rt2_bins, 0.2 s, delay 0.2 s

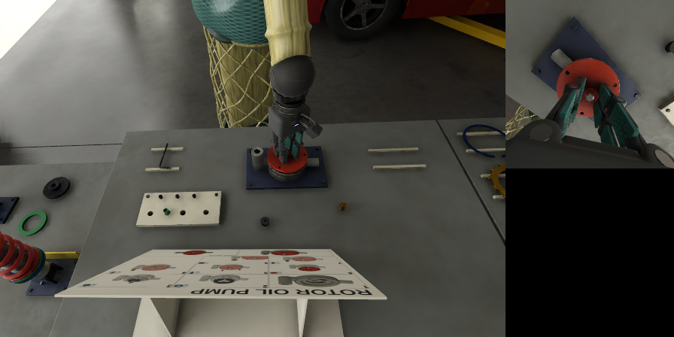R 700 -234 78, 0 -1 -100, 6 -100 1, 25. Base. Camera 1091 -475 632, -55 20 -81, 42 91 -6

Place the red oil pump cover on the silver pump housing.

0 128 129 127 128 128 128 254 128 128 128
